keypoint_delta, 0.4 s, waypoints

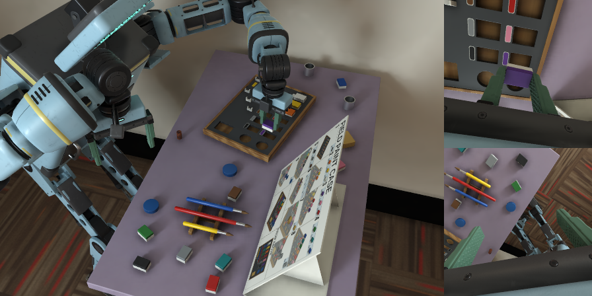R -219 735 717, 0 100 0, -90 0 -44, 110. L 139 981 1070, -1 100 0, 81 1 -59, 37. Base. Camera 1060, -1 71 70, 100 1 0

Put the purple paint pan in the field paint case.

R500500499500499504501500501 L504522503493500510507500494 B500500500
